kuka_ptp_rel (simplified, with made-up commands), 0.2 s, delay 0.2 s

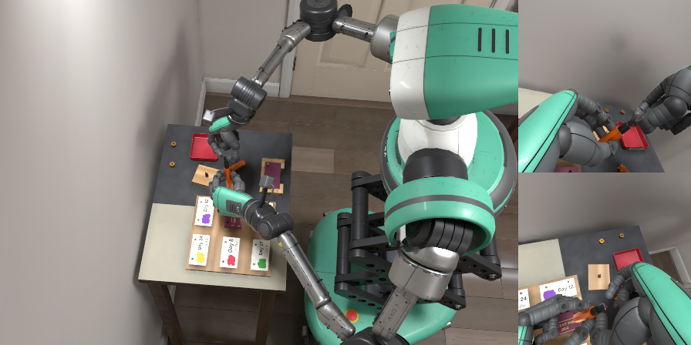R joints 86 36 -78 107 65 -89 115, 503 -29 850, -19 46 -87, 71 -55 -45, 11, tips 17 28 107, 17 66 108, 6 43 74, -10 40 66, -21 39 60. L joints 28 44 -45 121 18 -31 99, 498 0 820, 15 -87 -46, -98 -17 0, 10, tips 16 -32 126, 24 -58 126, 5 -56 126, -10 -43 57, -21 -39 54. Torso joints 181. Base. Camera 381 687 1988, 3 -52 -85, -99 -11 4

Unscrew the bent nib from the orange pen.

R: PTP_REL {A1 0.21, A2 -0.44, A3 -0.22, A4 -0.14, A5 -0.25, A6 -0.90, A7 0.92}
R: GRIP(3.4)
R: SET_index({index_x 0.6, index_y -2.5, index_z 0.1})
L: PTP_REL {A1 0.02, A2 -0.07, A3 -0.02, A4 0.01, A5 -0.06, A6 -0.09, A7 -0.01}
L: GRIP(0.0)
